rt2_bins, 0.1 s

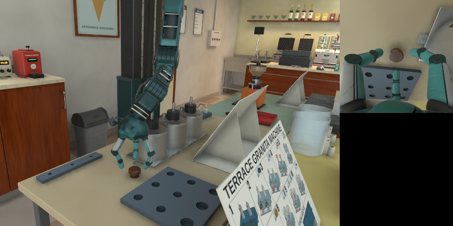R 248 -426 854, 0 0 -100, 37 93 0, 69, tips 0 -43 152, 37 22 152, -37 21 152. Base. Camera 748 -948 1246, -55 78 -29, 81 59 5

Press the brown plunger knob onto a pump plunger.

0 129 128 124 128 128 128 143 128 130 128 126 127 128 130 127 128 128 128 128
